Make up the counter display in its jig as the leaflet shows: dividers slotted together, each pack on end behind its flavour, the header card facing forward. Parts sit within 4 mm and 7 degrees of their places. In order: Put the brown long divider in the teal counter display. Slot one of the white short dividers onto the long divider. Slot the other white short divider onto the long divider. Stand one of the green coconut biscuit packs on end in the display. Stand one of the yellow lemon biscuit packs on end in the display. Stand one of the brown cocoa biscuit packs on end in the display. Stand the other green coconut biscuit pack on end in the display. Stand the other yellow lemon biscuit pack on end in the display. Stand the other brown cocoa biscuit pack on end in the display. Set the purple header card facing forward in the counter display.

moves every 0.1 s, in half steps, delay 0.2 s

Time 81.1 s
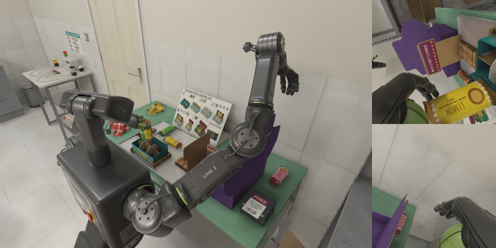C533 R579590434500600500581500558096t515488623i521606624m504606625r487607622l472604602e538592367 L437670514568541561433500574049t517486625i524421625m507423625r490458556l478458551e350684454

L516518511501494504500
L511524507501496502500
L505528503
L502532499
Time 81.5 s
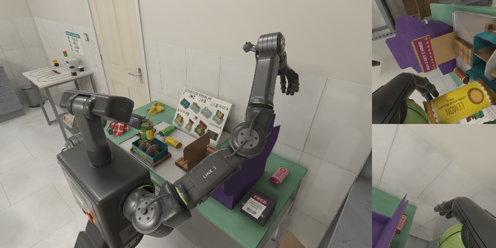C533 R579590434500600500581500558096t515488623i521606624m504606625r487607622l472604602e538592367 L440672517564542564431497572049t516486625i524421625m506423625r490457556l478458551e351683455

L501536496500498500500
L501534496500490500500
L503530495500480500500
L506526494500466500500
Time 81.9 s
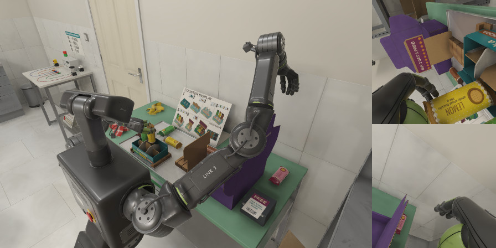C533 R579590434500600500581500558096t515488623i521606624m504606625r487607622l472604602e538592367 L441681517563542565429497570049t516486625i524421625m506423625r490457556l478458551e352687451

L508522493501456502500
L507520496500456500500
L505522496500462500500
L505528496500476500500
